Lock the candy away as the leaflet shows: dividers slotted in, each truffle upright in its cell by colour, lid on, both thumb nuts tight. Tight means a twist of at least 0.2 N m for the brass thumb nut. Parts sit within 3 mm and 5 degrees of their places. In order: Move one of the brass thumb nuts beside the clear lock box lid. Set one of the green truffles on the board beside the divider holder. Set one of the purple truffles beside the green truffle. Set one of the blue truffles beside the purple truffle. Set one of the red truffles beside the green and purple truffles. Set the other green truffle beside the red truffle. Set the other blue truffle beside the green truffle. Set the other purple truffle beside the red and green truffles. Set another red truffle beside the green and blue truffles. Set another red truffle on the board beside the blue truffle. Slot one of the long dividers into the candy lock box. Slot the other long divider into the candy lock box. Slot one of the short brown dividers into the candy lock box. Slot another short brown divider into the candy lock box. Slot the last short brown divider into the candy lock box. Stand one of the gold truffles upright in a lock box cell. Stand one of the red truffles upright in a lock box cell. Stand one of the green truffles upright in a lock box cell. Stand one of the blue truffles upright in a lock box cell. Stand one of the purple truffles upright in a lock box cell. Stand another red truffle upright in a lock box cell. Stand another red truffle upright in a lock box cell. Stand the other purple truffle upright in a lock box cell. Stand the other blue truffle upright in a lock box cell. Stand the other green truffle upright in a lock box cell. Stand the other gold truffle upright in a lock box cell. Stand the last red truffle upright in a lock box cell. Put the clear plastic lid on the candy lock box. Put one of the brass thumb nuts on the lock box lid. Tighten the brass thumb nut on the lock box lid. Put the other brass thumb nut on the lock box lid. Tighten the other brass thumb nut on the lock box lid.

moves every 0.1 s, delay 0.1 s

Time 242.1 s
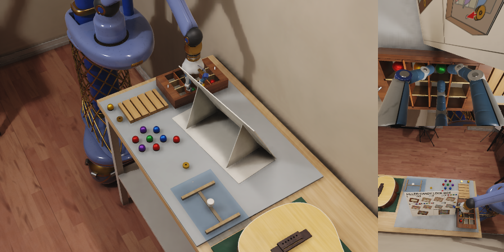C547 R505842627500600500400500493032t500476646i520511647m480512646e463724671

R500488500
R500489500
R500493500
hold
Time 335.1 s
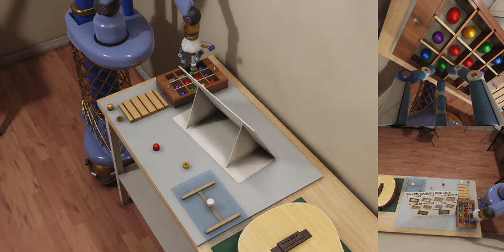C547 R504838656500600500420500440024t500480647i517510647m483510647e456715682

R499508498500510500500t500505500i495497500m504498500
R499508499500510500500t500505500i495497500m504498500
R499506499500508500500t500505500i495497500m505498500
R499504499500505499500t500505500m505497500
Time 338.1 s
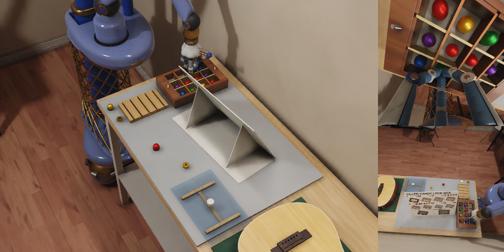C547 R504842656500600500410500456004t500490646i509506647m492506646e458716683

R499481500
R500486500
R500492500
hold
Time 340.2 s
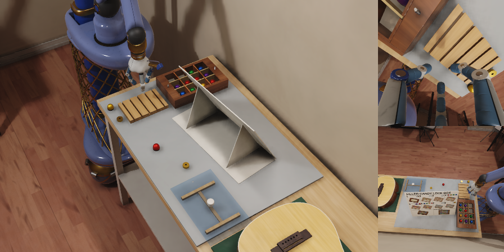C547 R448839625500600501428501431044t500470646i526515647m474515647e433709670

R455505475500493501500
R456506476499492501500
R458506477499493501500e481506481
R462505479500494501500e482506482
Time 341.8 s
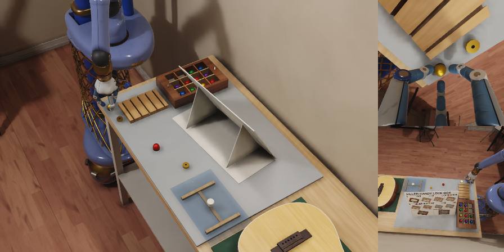C547 R417851606500600500441500419034t500475646i522513647m479512647e420717648

Ri496498500m505497500
R500500500t500505500i496498500m505497500
Rt500505500i496497500m505497500
Rt500505500i496497500m505497500
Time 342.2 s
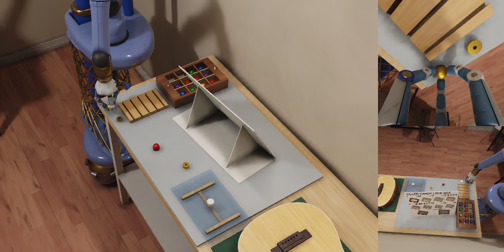C547 R417851606500600500441500419023t500481647i518510647m484509647e420718647

Rt500501500i499500500m502499499
Rt500504498i495497497m506496496
Rt500508496i490495495m511493494
Rt500511495i487493493m514492492
Rt500510495m513492493
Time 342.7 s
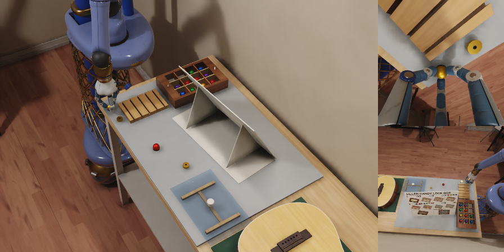C547 R417851606500600500441500419020t500482647i517510646m485508647e420718647

R500498500t500506498i493496497m508495496
R501487501t500504498i495497498m506496497
R505476503i496497498m505497497
R519476511500501501500t500503498i496498498m504497498
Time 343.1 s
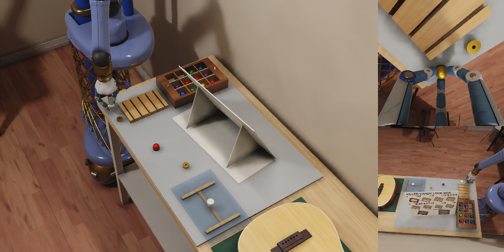C547 R418848607500600500441500419020t500482647i517509646m486508647e421715652

R534482519500502501500
R542487523500503500500m505497498
R543490524501503500500t500503499i497498499m504497498
R544491524501503500500
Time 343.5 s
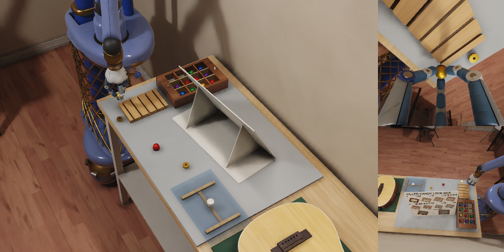C547 R433840615499600499438499421021t500481646i517510646m485508647e428710663

R544492524501503499500
R543492524500503499500t500504499i496498498
R543492524500502500500
R544492524501502500500
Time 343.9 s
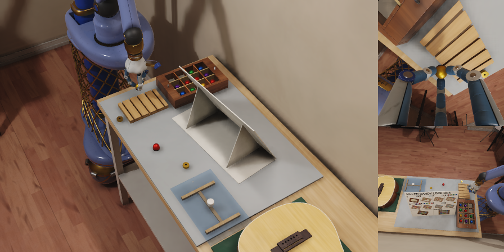C547 R450837624499600500435499424021t500481646i517510646m485508647e431708670

R544492524501503499500
R543492524500503499500
R543492524500503499500
R543493524501503499500
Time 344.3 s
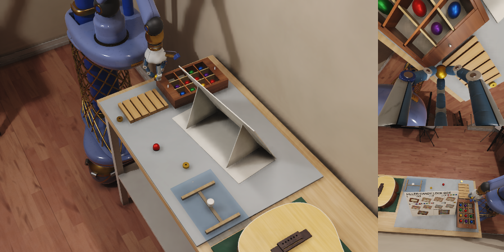C547 R472833637499600500432499427021t500481647i517510646m485508647e438708678

R542496523501503500500
R539503521500502500500
R533511518500502499500
R520514511
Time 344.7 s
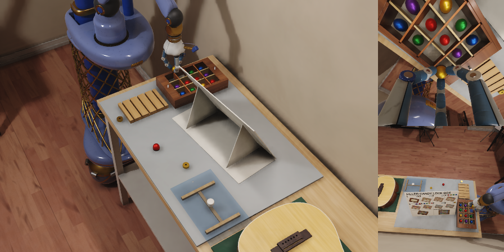C547 R488832646499600500429499429021t500481647i517510646m485508647e444709680

R508514504
R501509500
hold
hold
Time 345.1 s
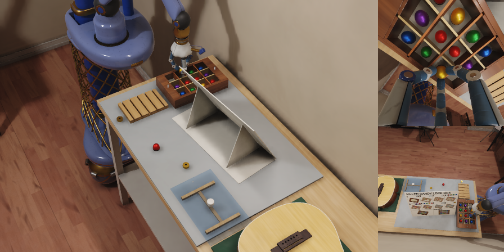C547 R493838649499600500428500430021t500481647i517510646m485508647e450712679

hold
hold
R500506501
R499512501
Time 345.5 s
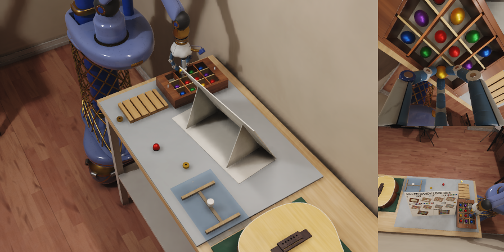C547 R493839649500600500428500430021t500481647i517510646m485508647e450713678

R500509500
hold
hold
Rt500503499i498498499m503498499
Rt500501500i499499500m501499500
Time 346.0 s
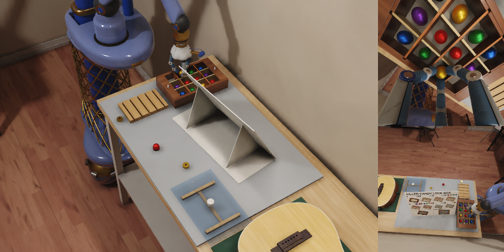C547 R493841649500600500428500430021t500481647i517510646m485508647e452714677

Rt500499500i501500500m499500500
Rt500499500i501501500m499501500
Rt500498500i502501500m498501500
Rt500497500i502502500m498501500
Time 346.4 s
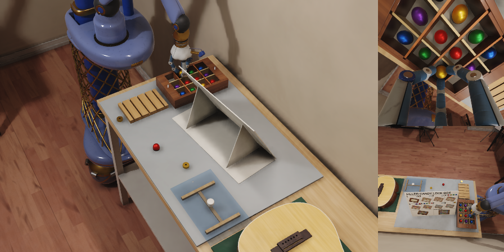C547 R493841649500600500428500430023t500480647i518510647m484509647e452714677

Rt500496500i503502500m495503500
Ri502501500
hold
hold
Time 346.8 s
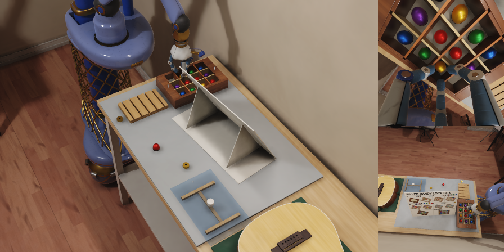C547 R493841649500600500428500430031t500477647i521512647m480511647e452714677

hold
hold
R500499500
R500494500
R499488500
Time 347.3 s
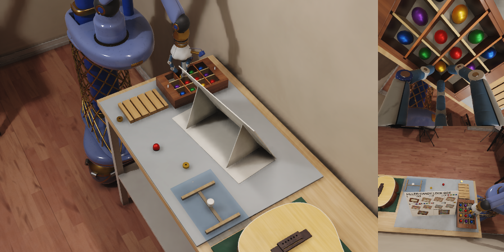C547 R493841649500600500428500430032t500476647i521512647m479512647e452714677

R499488500
R500491500
hold
R500499500
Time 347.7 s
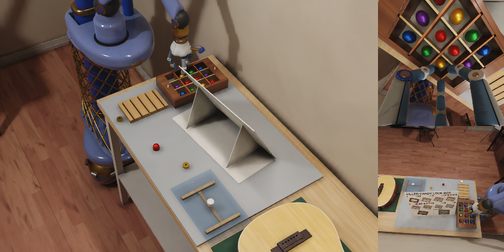C547 R493836649500600500428500430032t500476647i521512647m479512647e449712679

hold
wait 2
R500504500500504500500t500506499i496498500m506497499
R501508500500507500500
R501510500500509500500t500506500i496498500
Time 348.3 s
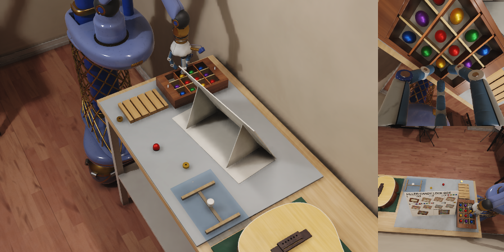C547 R493837649500600500427500432031t500477647i520512647m479512647e449712679

R501511500500509500500t500504500i496498500m504498500
R501509500500507500500t500504500i496498500m504498500
R501506499500505499500t500505500i496498500m504498500
R500503500500503499500t500504500i496497500m504497500
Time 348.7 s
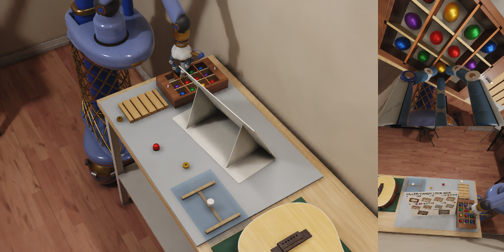C547 R493842649499600500419500442018t500484646i515509647m486508647e453714678

Rt500504500i496497500m504498500
Rt500503500i496497500m503498500
Rt500502499i496498498m503498498
Rt500506498i492496496m507496496
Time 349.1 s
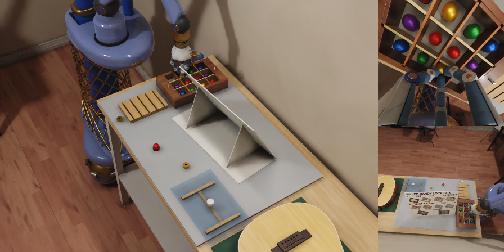C547 R493842649500600500417500444007t500489646i511506647m490506647e453714678

Rt500501499i498499499m501499499
Rt500503499i495497498m504498498
Ri497498499m503498499
hold
Rm503499499
Rt500498501i502502501m497502501
R499502500t500499501m498501502
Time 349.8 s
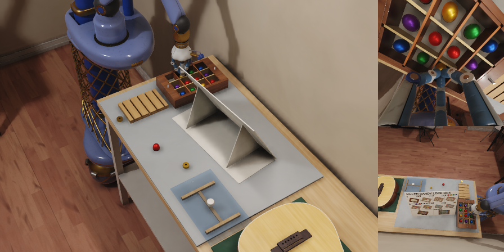C547 R493842649500600500417500444001t500491646i507504645m493504645e453714678

R499504500t500499501
R500504500i501500501
hold
hold
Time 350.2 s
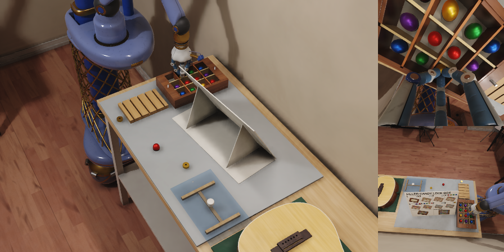C547 R493844649500600500417500444004t500490647i509505647m491505647e454715677

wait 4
R499501500
R498501500i499500500
hold
R498500500
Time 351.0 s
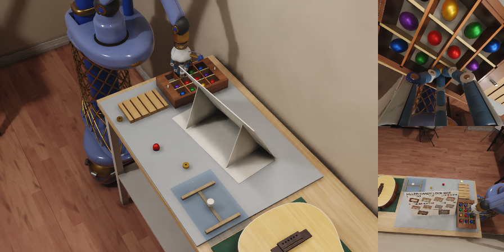C547 R493844649500600500417500444004t500490647i509505647m491505647e454715677

Rt500499500
R499499500
R500491500
R500482500
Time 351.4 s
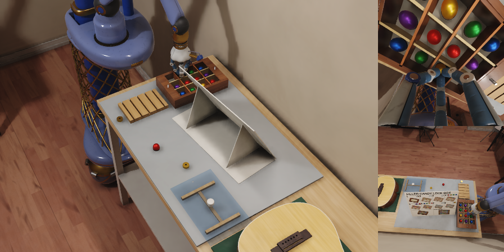C547 R492843649500600500417500444004t500489647i508505647m491505647e453715677

R500481500t500501500
R500486500
R500492500
hold
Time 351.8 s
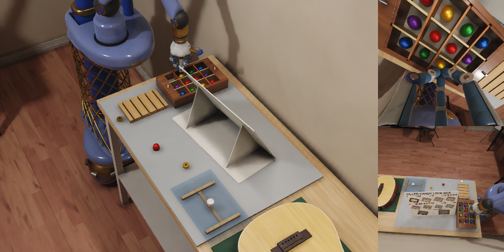C547 R492836649500600500417500444004t500490647i508505647m491505647e448711680

hold
hold
hold
R492495492t500495500i505503500m496503500
R483491483t500489500i510505500m491506500
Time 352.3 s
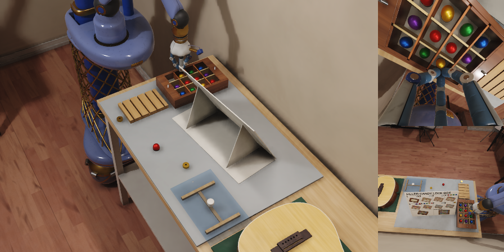C547 R491835648500600500417500444005t500490647i509505647m491505647e447711680

R474493474500501500500t500484500i514508500m486508500
R468498467t500484500i515508500m486508500
R467500462
R469500460
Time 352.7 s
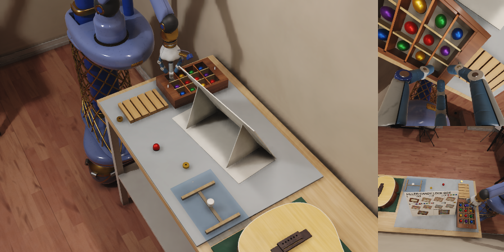C547 R480833636501600500417501444036t500473647i522513647m478512647e443710677

R471500459m497502500
R472500457499501501500
R476501455
R481502454
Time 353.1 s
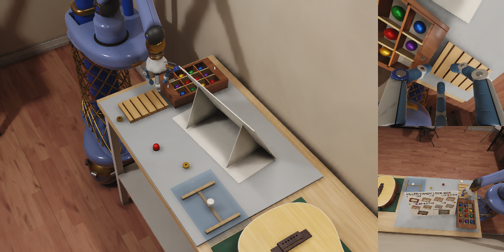C547 R467834615500600500416500445044t500470647i526515647m474515647e441713666

R487503452
R491505451499501500500
R496506451
R501507450
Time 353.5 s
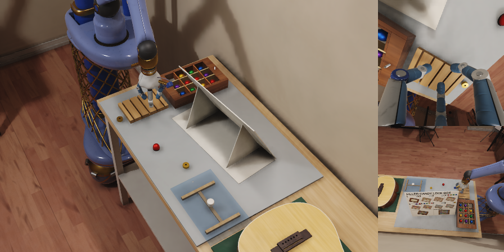C547 R463835596500600501416500446044t500470647i526515647m474515647e442718656

R504508450
R506508451
R508508451499501500500
R509509451
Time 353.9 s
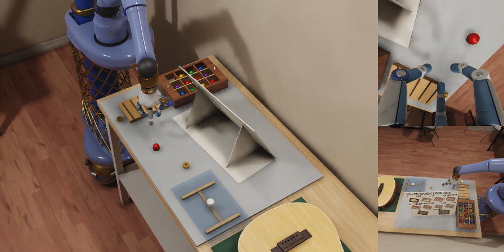C547 R464839574500600501416500446044t500470647i526515647m474515647e445731642

R508509455
R507507460
R506505470
R505504481
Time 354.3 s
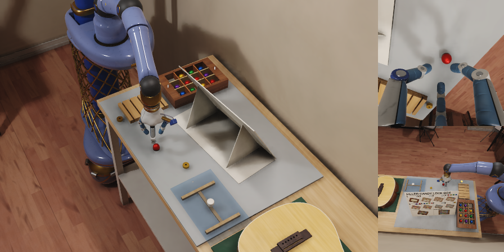C547 R467842555499600501415500447044t500470647i526515647m474515647e446749629

R503502491
R501500497
hold
hold
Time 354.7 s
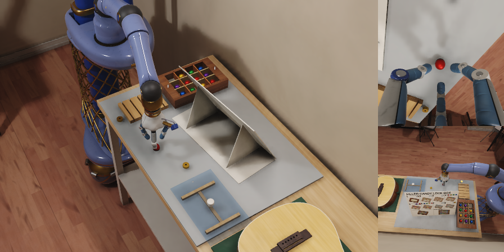C547 R468843551500600500415500447044t500470647i526515647m474515647e446755625

hold
R501510500t500505500i496498500m505497500
R501520499
R501521499t500505500i496498500
